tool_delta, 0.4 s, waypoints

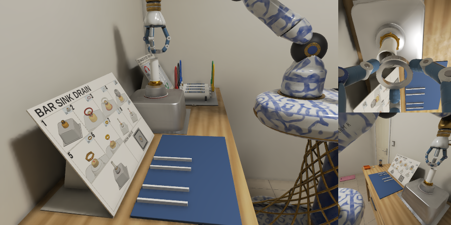R -59 70 964, 0 100 -1, 73 -1 -68, 51, tips 0 -34 146, 29 17 146, -29 17 146. Base. Camera 1202, -1 35 94, 100 4 0

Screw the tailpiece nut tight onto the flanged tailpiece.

R502483507501500500485t500507498i492496498m509495497
